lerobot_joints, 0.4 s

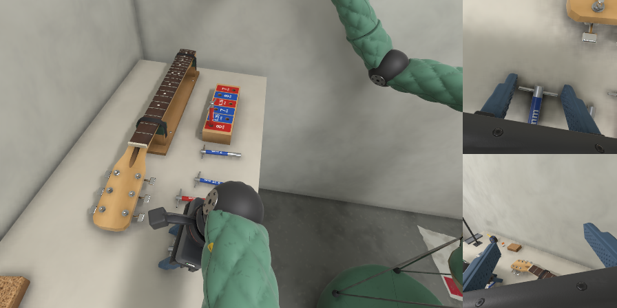R joints 75 2 -31 77 -85 62 -28, 879 210 459, 6 100 -7, 100 -6 -1, 110. L joints 74 100 -80 134 55 -79 -95, 534 613 15, 37 38 -85, 71 -70 0, 58. Torso joints 482. Camera 323 673 527, 50 -45 -74, -61 -79 8
{"right_j1.pos": 75.4, "right_j2.pos": 2.4, "right_j3.pos": -31.3, "right_j4.pos": 77.1, "right_j5.pos": -85.0, "right_j6.pos": 61.9, "right_j7.pos": -28.0, "right_grip.pos": 100, "left_j1.pos": 73.9, "left_j2.pos": 99.7, "left_j3.pos": -80.2, "left_j4.pos": 134.0, "left_j5.pos": 55.1, "left_j6.pos": -79.2, "left_j7.pos": -95.1, "left_grip.pos": 53, "t1.pos": 482.5}

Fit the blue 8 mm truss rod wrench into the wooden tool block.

{"right_j1.pos": 75.4, "right_j2.pos": 2.4, "right_j3.pos": -31.3, "right_j4.pos": 77.1, "right_j5.pos": -85.0, "right_j6.pos": 61.9, "right_j7.pos": -28.0, "right_grip.pos": 100, "left_j1.pos": 73.9, "left_j2.pos": 99.7, "left_j3.pos": -80.1, "left_j4.pos": 133.9, "left_j5.pos": 55.1, "left_j6.pos": -79.2, "left_j7.pos": -95.2, "left_grip.pos": 50, "t1.pos": 482.4}
